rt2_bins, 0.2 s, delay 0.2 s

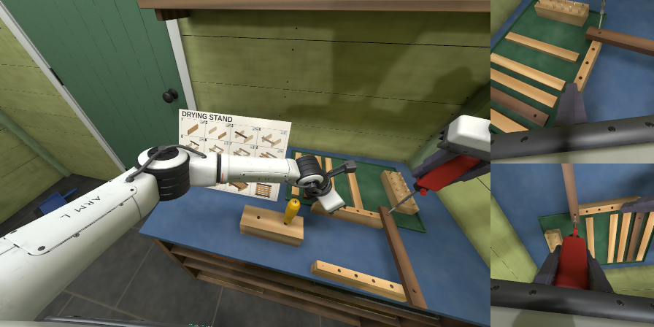R 452 -425 1052, 30 -15 -94, 47 88 0, 42. L 473 -267 876, 21 -60 -77, -94 -34 0, 0. Base. Head 5 45. Camera 150 8 1357, 71 6 -71, 9 -100 0

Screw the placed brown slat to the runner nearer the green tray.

0 128 127 125 128 128 128 192 128 128 128 128 128 128 255 128 128 128 128 128
